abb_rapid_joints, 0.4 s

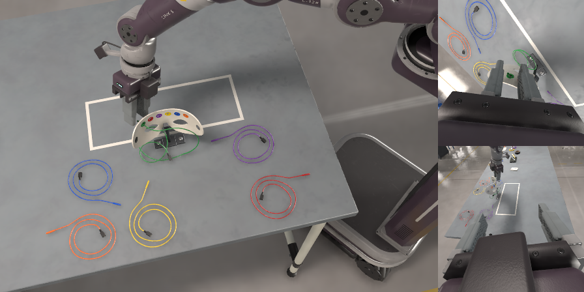R joints 0 -1 46 131 -66 -71 -2, 337 5 369, 40 86 -31, 91 -40 8, 94. L joints 35 83 -14 62 -27 44 166, 489 576 139, -8 32 -94, 4 -94 -33, 28. Torso joints 839. Camera -19 843 1001, 32 -34 -88, -74 -67 -1
T_ROB_R: MoveAbsJ [0.1,-0.5,46.4,131.2,-65.8,-71.0,-1.9], vmax, fine, tool0;
T_ROB_R: g_MoveTo 94.0;
T_ROB_L: MoveAbsJ [35.2,83.3,-14.2,62.3,-26.5,44.3,166.1], vmax, fine, tool0;
T_ROB_L: g_MoveTo 27.7;
Set_torso [838.7];

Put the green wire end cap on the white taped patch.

T_ROB_L: MoveAbsJ [35.5,84.0,-13.9,61.8,-26.6,43.8,166.2], vmax, fine, tool0;
